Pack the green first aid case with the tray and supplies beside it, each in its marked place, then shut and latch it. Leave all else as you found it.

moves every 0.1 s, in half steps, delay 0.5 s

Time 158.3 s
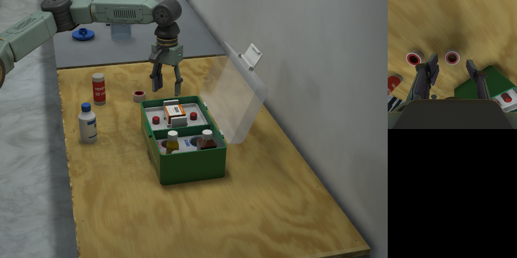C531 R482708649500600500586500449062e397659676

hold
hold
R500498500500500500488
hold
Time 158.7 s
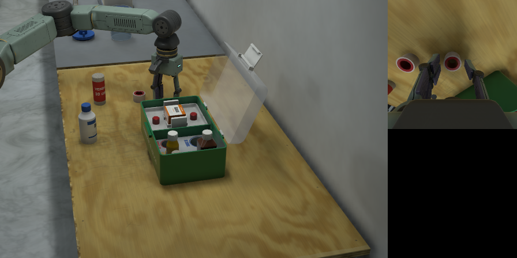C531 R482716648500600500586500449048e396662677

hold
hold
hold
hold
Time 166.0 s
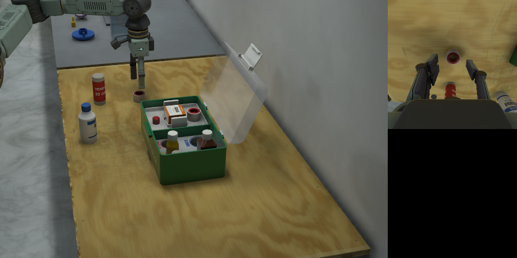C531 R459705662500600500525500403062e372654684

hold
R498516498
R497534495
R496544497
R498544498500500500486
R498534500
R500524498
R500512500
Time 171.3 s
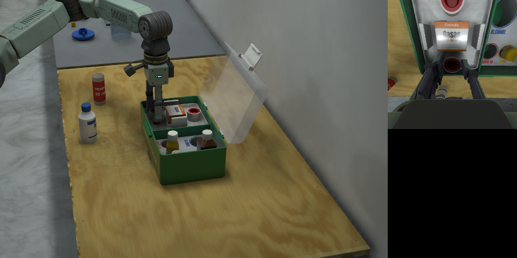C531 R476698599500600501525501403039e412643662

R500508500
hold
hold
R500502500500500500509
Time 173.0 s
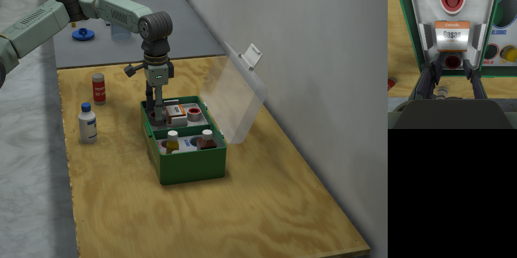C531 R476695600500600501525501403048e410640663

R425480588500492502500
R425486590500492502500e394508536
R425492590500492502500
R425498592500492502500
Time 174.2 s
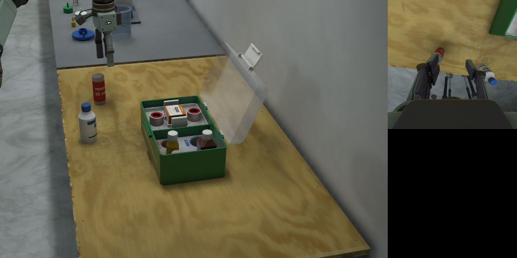C531 R433680649501600500540499408060e349642681

hold
hold
hold
hold
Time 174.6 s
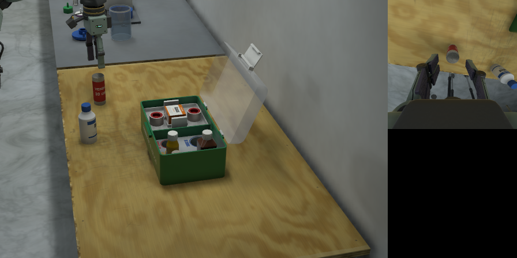C531 R428687656500600500541500409060e343646682

R500520498
R498540498
R498554498
R498552498498500500486
R498542498
R500530498
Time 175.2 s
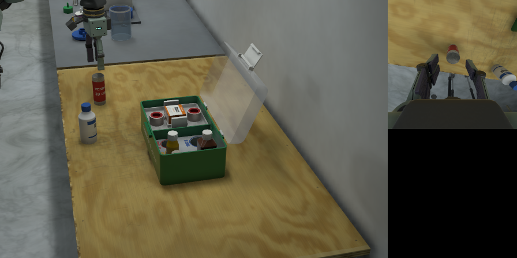C531 R428687656500600500541500409060e343646682

R500516500
hold
hold
R500500500500500500490
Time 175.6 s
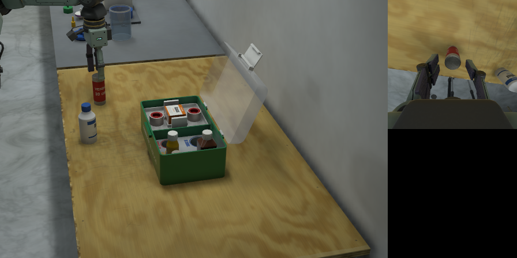C531 R427698655500600500541500409055e343652683

hold
hold
hold
hold
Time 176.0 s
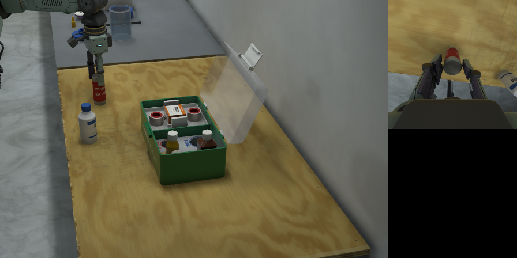C531 R427701655500600499541499409046e342653683

hold
R503474496500498500500
R508450491500496500500
R521428471502486500500
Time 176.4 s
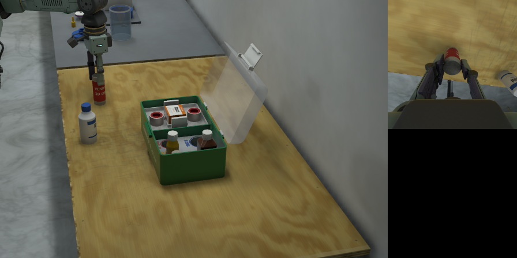C531 R427701655500600499541499409037e342653683

R537426454500478500500
R548430437500468500500e566428483
R552444434500464500500e569428478
R555452429500462500500e576438475
R558460427500462500500e587470481
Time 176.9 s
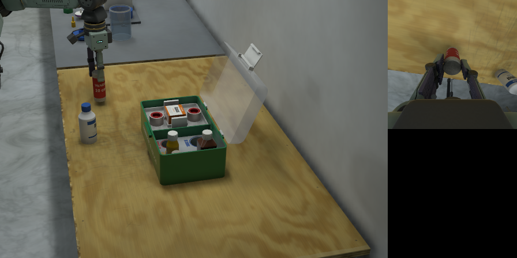C531 R428694654500600500543500410037e345648683

R558464425500462500500e593480480
R560468423500462500500e597490479
R558474423500462500500e594488472
R559478421500460500500e597498469
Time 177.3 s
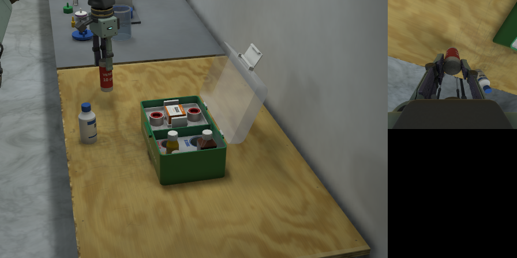C531 R438681641500600500563500422037e360633679

R562478418500460500500e591488459
R559482419500462500500e587492455
R560480417500462498500e586494448
R558480417500460498500e581492443
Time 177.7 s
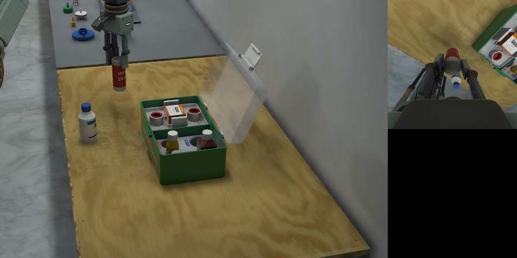C531 R450673626499600501581501442037e380630674

R558482417500460498500e582500441
R558488417498462500500e576500436
R560502417498462500500e567496433
R559514419500462500500e561496432
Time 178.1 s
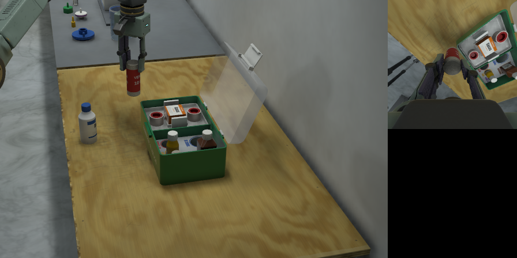C531 R463669609498600501594502466037e399628664

R552538426500462498500e562526446
R541562440500464498500e553542465
R527578460498472500500
R516576478498482498500
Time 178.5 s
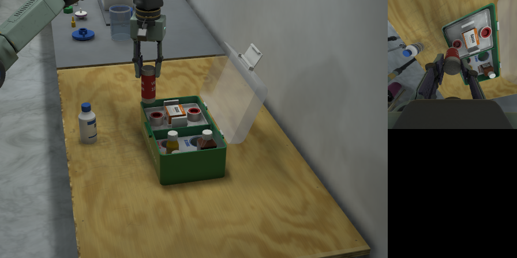C531 R475666592498600500600502493037e415628651

R505560493
R502540500
R500518500500500500500
hold
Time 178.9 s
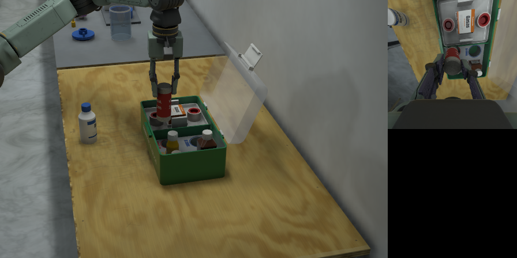C531 R485675577498600500598502520037e426634642

hold
hold
hold
hold
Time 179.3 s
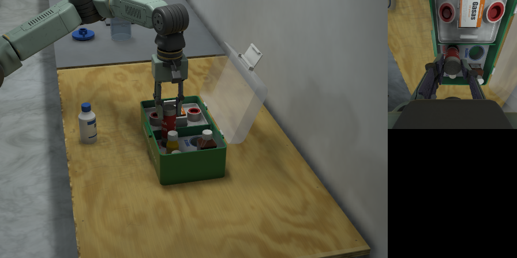C531 R486686576498600499597502525037e427637643

hold
R500502502
R500504502500500498500
R500508502
R500510500
R500512500
R500510500
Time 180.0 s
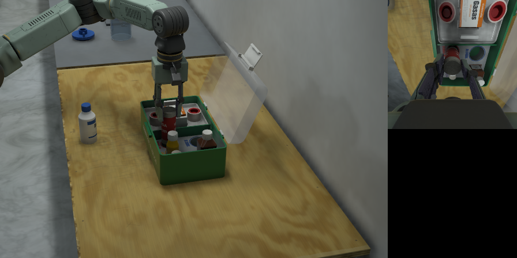C531 R486686576498600500597502525037e427637643

R500510500
R500510500
R500512500
R500512500
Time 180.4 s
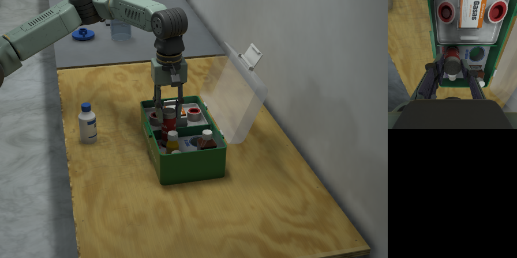C531 R486688576499600500597501525037e427638643

R500510500
R500510500
R500510500
R500512500
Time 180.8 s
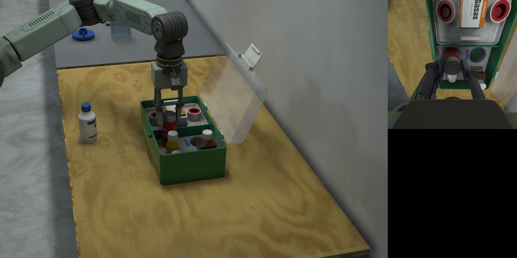C531 R486690576499600500597501525037e427639644

R500512500
R500510500
R500510500
R498510500
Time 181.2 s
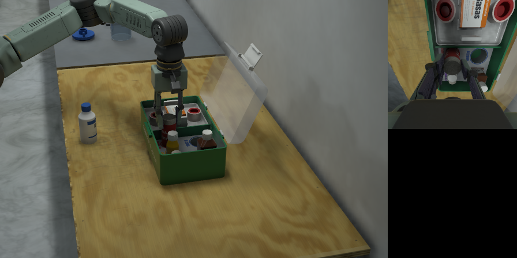C531 R486693576499600500597501525037e427640644

R498512500
R500510500
R500510500
R500512500
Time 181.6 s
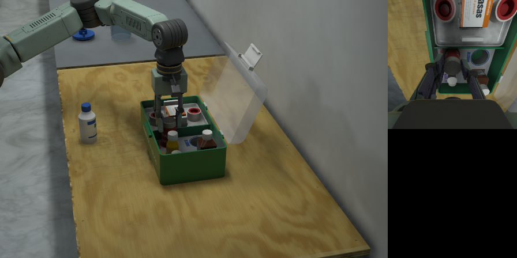C531 R486695576499600500597501525037e428641644

R500512500
R500510500
R500508500
hold
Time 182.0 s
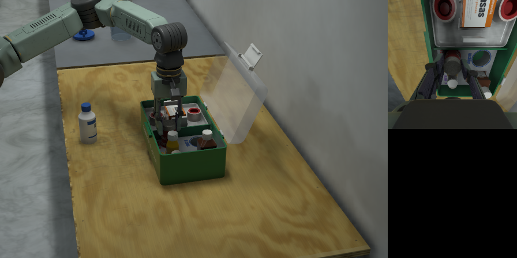C531 R486697576499600500597501525037e428642645

hold
hold
R500500502500500500509
hold
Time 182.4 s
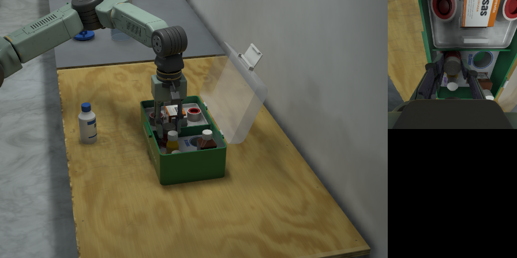C531 R486699576499600500597501525037e428643645

R500500500
hold
hold
hold
hold
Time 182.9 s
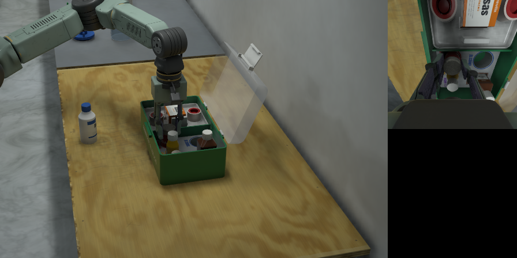C531 R486700576499600500597501525038e428643645

hold
R500478500
R498452502
R487432504
R472428509500500500503
R447434521
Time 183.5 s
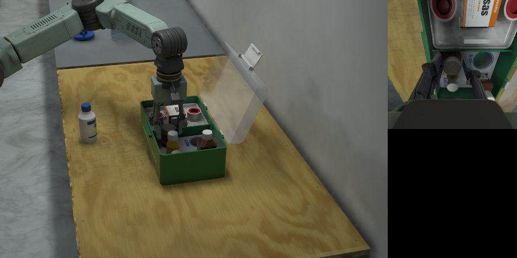C531 R486700576499600500597501525046e428643645

R428444530
R413454533
R407462534
R404472536
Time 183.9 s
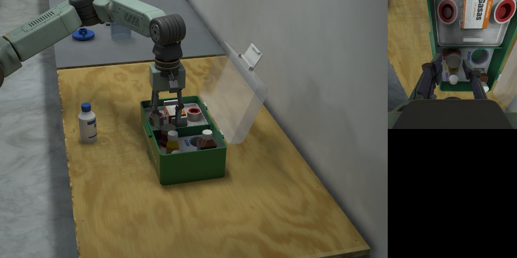C531 R483688577500600500597501525047e425637646

R402478539
R402486539
R400494539500500500500
R400504539
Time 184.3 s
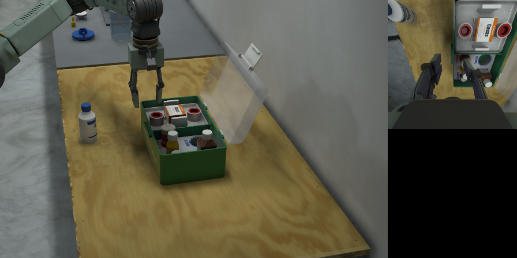C531 R467678583500600500597500525049e414632655

R404512538
R419526532
R439534524
R463536514
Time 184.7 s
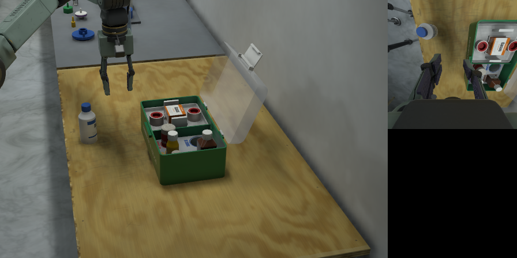C531 R446674591501600500597499525049e398631666

R483528505
R494518501
hold
hold
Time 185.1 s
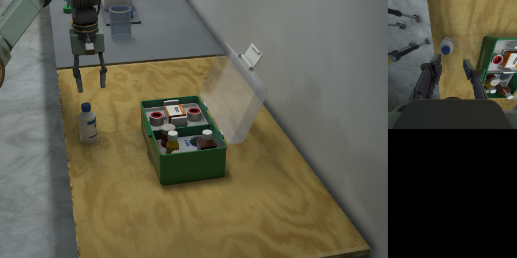C531 R430679598501600500597499525049e385635675

hold
hold
hold
hold
